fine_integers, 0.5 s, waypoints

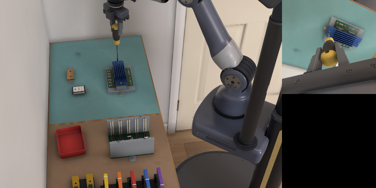R 618 13 215, 1 1 -100, -98 21 -1, 31. Base. Camera -256 1214 1245, 38 -61 -69, -85 -53 0
61826,1264,21507,-19698,24331,16,3085,0,0,0

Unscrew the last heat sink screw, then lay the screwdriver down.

62013,1420,21256,-29956,9218,-135,0,4,2,0
